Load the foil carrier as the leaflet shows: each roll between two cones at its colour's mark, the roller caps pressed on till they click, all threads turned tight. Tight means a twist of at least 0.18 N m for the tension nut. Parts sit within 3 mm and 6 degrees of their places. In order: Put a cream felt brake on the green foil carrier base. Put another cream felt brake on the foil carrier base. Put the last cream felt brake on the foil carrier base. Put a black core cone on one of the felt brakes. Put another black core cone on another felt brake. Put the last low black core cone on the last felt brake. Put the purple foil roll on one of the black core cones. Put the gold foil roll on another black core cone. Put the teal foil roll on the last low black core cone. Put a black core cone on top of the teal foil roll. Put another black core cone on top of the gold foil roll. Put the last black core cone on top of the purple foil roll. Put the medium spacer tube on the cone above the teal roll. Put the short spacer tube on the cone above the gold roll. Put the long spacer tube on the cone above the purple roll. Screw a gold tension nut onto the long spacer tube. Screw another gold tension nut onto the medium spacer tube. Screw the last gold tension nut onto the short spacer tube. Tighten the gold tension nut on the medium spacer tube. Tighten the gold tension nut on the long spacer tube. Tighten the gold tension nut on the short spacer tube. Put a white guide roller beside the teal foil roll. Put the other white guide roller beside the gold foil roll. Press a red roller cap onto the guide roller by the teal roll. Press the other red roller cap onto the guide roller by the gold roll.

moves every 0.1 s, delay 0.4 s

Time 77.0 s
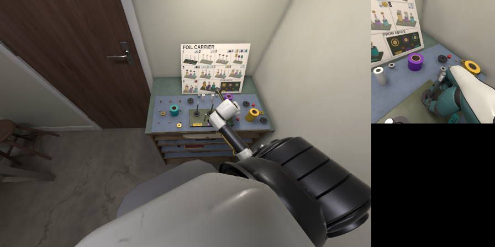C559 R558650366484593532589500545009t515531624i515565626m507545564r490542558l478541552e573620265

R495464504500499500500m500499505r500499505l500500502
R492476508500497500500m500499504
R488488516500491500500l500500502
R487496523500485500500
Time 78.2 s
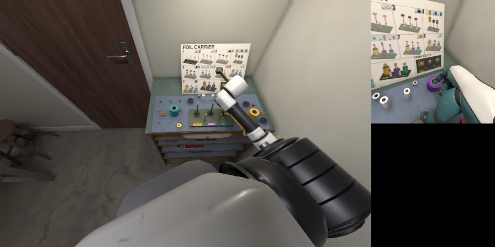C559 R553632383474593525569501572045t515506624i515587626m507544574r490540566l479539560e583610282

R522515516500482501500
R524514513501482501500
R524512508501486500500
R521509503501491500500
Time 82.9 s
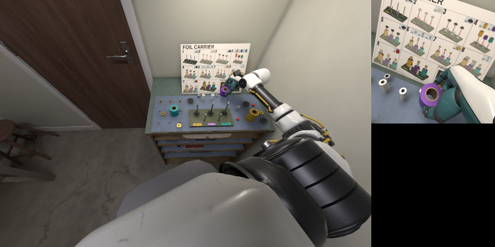C559 R558638397462593497494500600029t515517624i515577625m507545562r490542557l478541551e595591293

R477477482500482501500
R478479478500481501500
R480479476500481500500
R482481473499481500500
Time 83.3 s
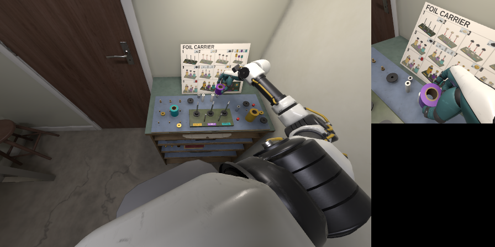C559 R548628391465593488467500594029t515517624i515577625m507545562r490542556l478541551e596588296

R485484471499482500500
R489489468500482500500
R493495468500483500500
R498502475500487501500
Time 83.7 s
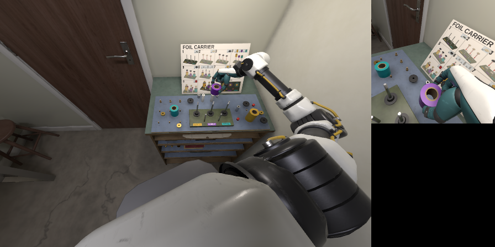C559 R540620382469593479443500582029t515517624i515577625m507545562r490542556l478541551e598583298

R501507483499492501500
R501505492
R500501497
hold
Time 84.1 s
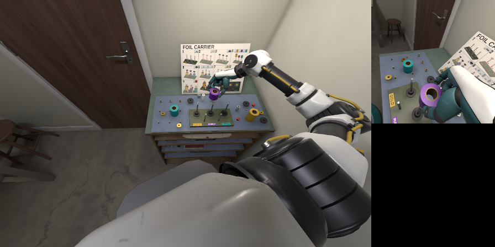C559 R536617370476593472425500566029t515517624i515577625m507545562r490542556l478541551e603573297

hold
R499502499
R499504498
R499503498
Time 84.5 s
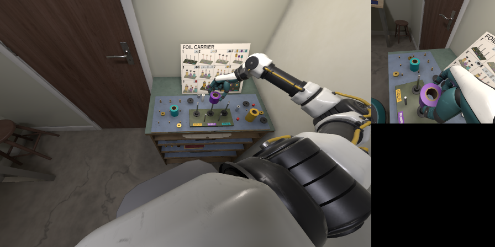C559 R537619366476592470422500562029t515517624i515577625m507545562r490542556l478541551e605569296

R500500499
R499501499
R499505499
R498510499500500499500
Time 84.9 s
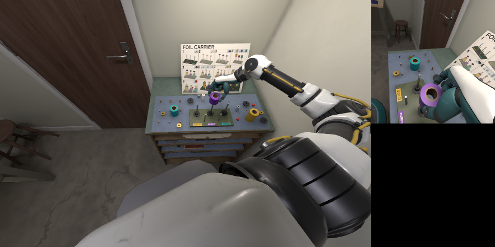C559 R537621366476592470422500562029t515517624i515577625m507545562r490542556l478541551e605570296

R498515500500500498500
R498520500
R499525499
R499528499
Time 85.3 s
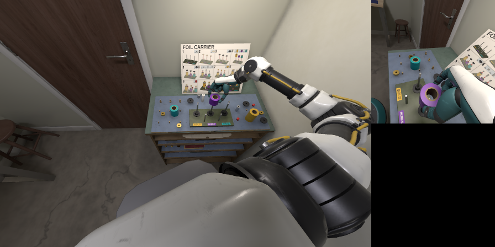C559 R537623366476592470422500562029t515517624i515577625m507545562r490542556l478541551e605571296

R499529499
R499528499
R499526499
R499522499t500512498r500501499
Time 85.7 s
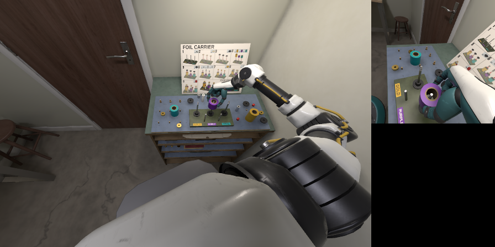C559 R537632366477593470422501562029t515517624i515577625m507545562r490542556l478541551e601582294

R499517500
R499509500
hold
R499499499
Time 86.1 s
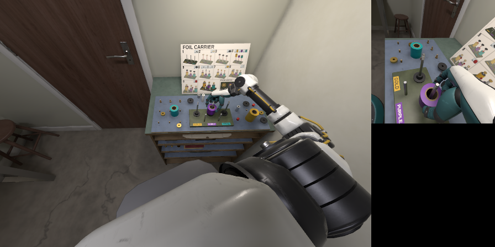C559 R537644366477593470422501562029t515517624i515577625m507545562r490542556l478541551e595593292

hold
Rt500509499i501491499
Rt500503500i500497500
R499498499t500499500i500501500
R499496499t500497500i500503500
R499494499t500495500i500505500
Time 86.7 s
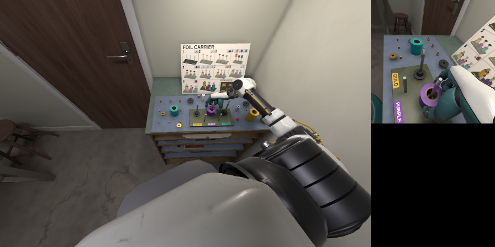C559 R537648366478593470422501562029t514517624i515577625m507545562r490543556l478541551e592596291

R499487500t500492500i500507500m500499505r500498504l500500503
R500480500t501494500i500504500m500499506l500499503
R500472500t501497500m500500506r500498507l501498506
R499467499m500500506
R499462499m500500506r500500504l500500503
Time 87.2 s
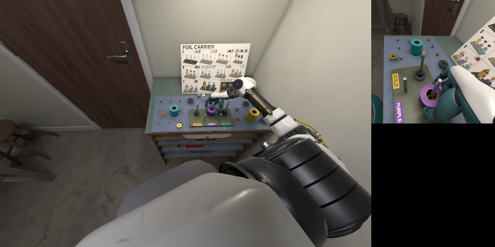C559 R537647366478593470422501562035t514513624i515582625m507545562r490543556l478541551e593596291

R499460499r500500502l500500502
R499461500r500500502l500500502
R499464500r500500502
R499470499
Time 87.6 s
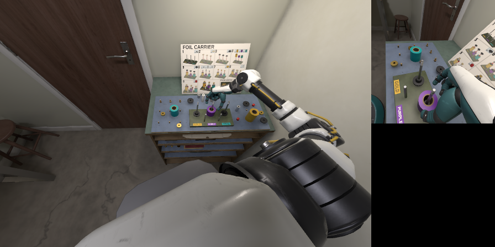C559 R537635366478593470422501562041t515508624i515585625m507544571r490540563l479539557e598588293

R499476499
R499486499
R499493500
hold
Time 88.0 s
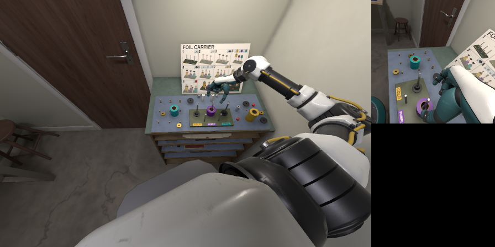C559 R537620366478593470422501562041t515508624i515585625m507544574r490541565l479539559e604573296

hold
B500501499
R499499499 B498506489
B495516473
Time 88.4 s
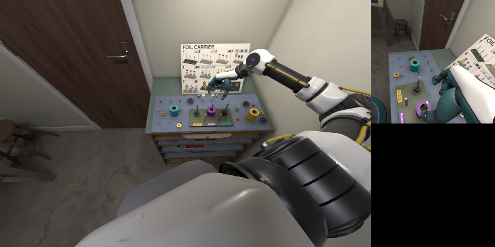C559 R537615366478593470422501562041t515508624i515585625m507544574r490541566l479539559e606565297

B493527455
B492534443
B492535440
B492532445
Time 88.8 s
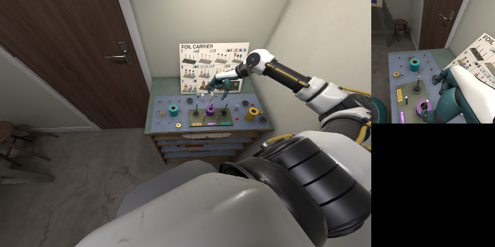C559 R536616366478593470422501562041t515508624i515585625m507544574r490541566l479539559e605565297

B494525458
B496513477
hold
hold
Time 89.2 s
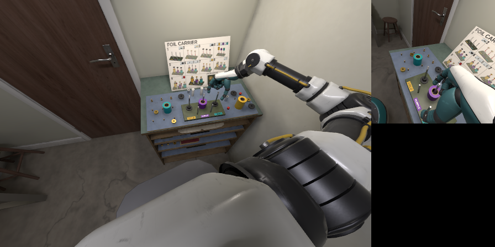C559 R536615366478593470422501562041t515508624i515585625m507544574r490541566l479540559e606565301

hold
hold
hold
hold
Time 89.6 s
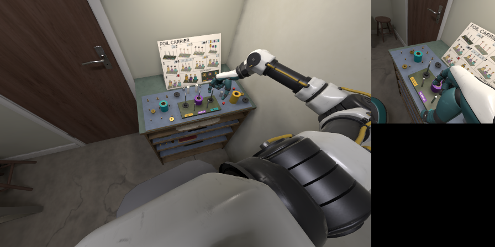C559 R538615367478593470422501562041t515508624i515585625m507544574r490541566l479540559e607566298

hold
hold
R505499504t500498500i500503500
R511500508
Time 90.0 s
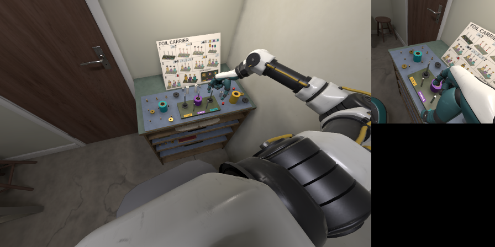C559 R536615366478593470422501562041t515508624i515585625m507544574r490541566l479540559e606565297

R522505515i500502500
R531511521
R535516524501503499500
R534518523501507499500
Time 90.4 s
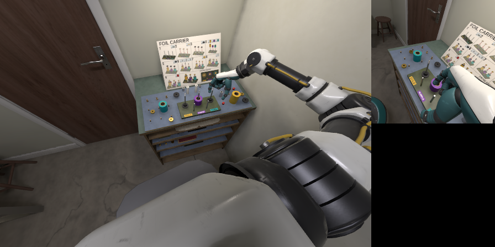C559 R538615367478593470422501562042t515508624i515586625m507544574r490541566l479540559e606565297

R531517520502512498500
R527514517503516497500
R526513515503518496500
R525513515503518497500
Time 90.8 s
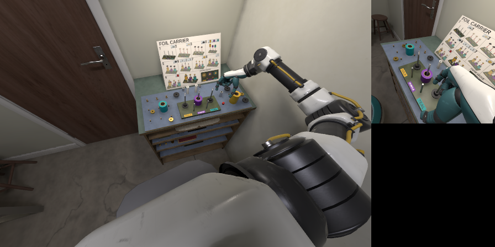C559 R551621376477593471424501565044t515507624i515587625m507544574r490541566l479540559e603573298

R524513515503518497500
R525513516503519496500
R525514516503519496500
R523514515503517496500
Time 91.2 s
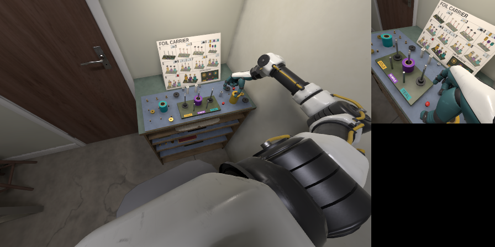C559 R563628384475594479440501580044t515507624i515587625m507544574r490541566l479540559e603573297

R519513512502514497500
R515511510501510498500
R508506505
hold
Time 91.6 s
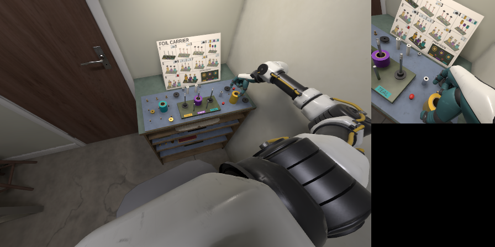C559 R573634391475596490463500593044t515507624i515587625m507544574r490541566l479540559e604573295

R499499499
hold
R498500499
R498507499
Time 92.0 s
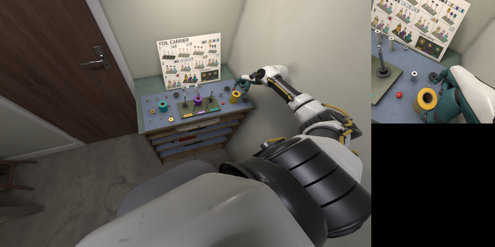C559 R579638395476597493474500597044t515507624i515587625m507544574r490541566l479540559e601579295

R497515498
R497517498
R498512499
R499505499
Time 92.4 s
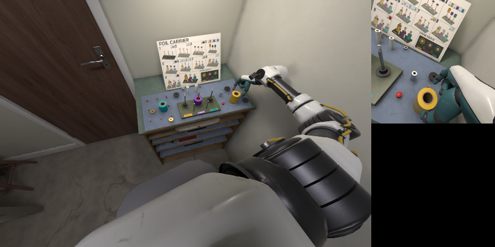C559 R579639395476597494474500596044t515507624i515587625m507544574r490541566l479540559e601580295

hold
hold
R499498499
Rt500506500i500494500
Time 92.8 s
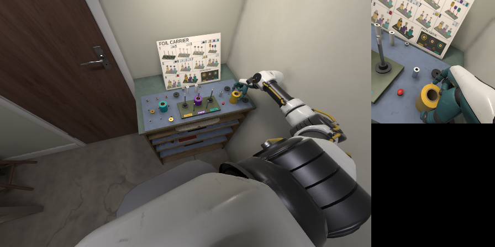C559 R578646395476597494474500596044t515507624i515587625m507544574r490541566l479540559e598585295

Rt500512500i500488500
Ri500488500
Rt500503500i500497500
Rt501506499i501495499m500500498r500500498l500500498
Rt501510499i502490499m500500497r500500497
Rm500500497l501500497
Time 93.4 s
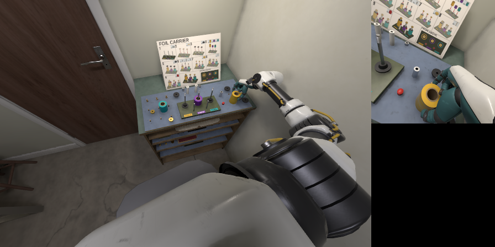C559 R578646395476597494474500596036t515512624i515581625m507544574r490541566l479540559e598586295

Rt500512499i501488499m500500497r500500497
Rt500513498m500500497r500500497l501501498
Rm500500497l500500498
Rt501513498i501488498m500500497r500500497l500500498
